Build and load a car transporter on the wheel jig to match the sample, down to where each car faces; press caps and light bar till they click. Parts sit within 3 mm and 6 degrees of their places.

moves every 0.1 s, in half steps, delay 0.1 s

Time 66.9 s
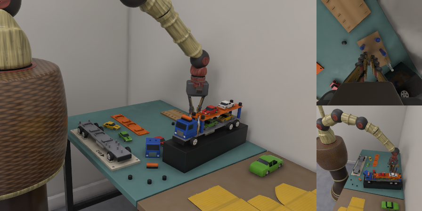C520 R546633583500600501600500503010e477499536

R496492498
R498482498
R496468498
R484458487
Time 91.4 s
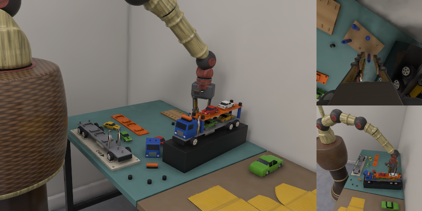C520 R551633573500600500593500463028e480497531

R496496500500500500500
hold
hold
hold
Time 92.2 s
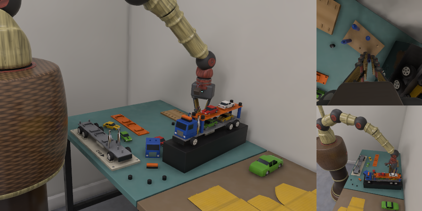C520 R551633573500600500593500463010e480497531

R494466498
R480452487
R461448477500498500500
R435448460500494500500
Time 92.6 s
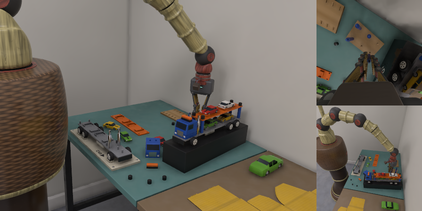C520 R549626571500600500593500463010e479491530

R412452445500490500500
R396458435500482502500
R388460430498476502500
R386466428498474502500
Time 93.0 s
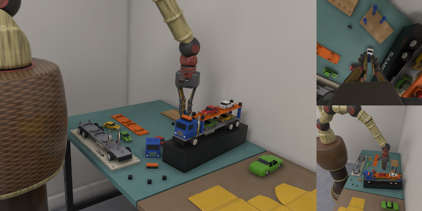C520 R533618562501600501595499470010e471470525

R384470428498472502500
R384470428498470502500
R384470428498470502500
R382470426498472502500
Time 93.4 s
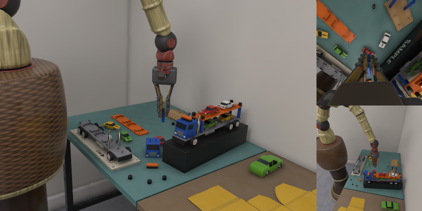C520 R507611545502600501600498492010e461453518

R382474426498472502500
R386482428500472502500
R390494432500474502500
R402510439498480502500
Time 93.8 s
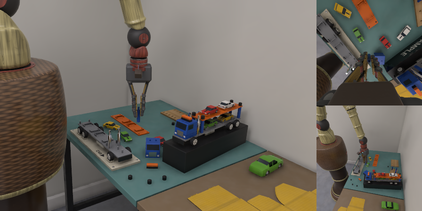C520 R483607530501600501599498512010e449441511

R420526449498486502500
R443542464500492502500
R463550477500494500500
R480544485
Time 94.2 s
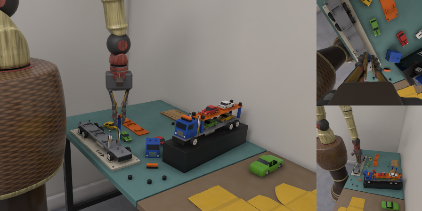C520 R468614521501600501598499521010e446442509

R490532494
R496516496
hold
hold
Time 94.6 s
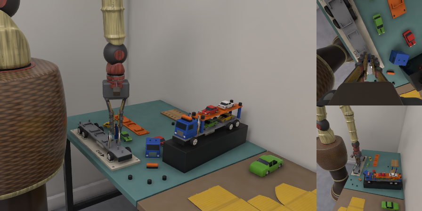C520 R466620520501600500597499522010e450448511

R498496500
hold
hold
hold
hold
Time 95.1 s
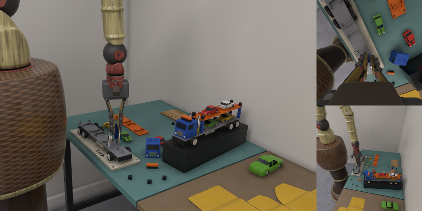C520 R466620520501600501597499522010e450448511

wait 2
R500498498
R502500496
R502502496
R500504498
R500506498
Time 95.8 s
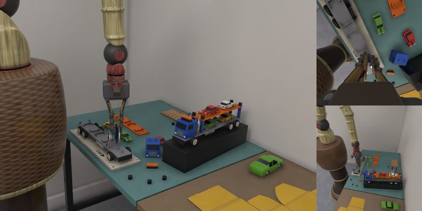C520 R467620520501600500597499522010e450448510

R498508498
R498510498
R496510498
R496508498
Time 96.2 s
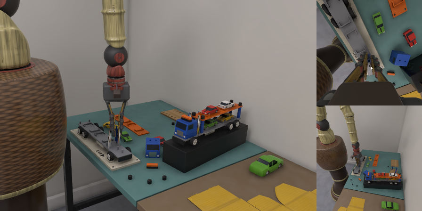C520 R467623520501600500597499522010e451450511

R496508498
R496506498
hold
hold
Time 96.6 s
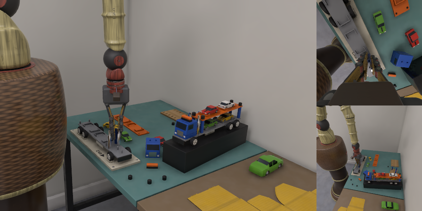C520 R466625520501600500597499522010e452452511

R498498500500500500517
hold
hold
hold
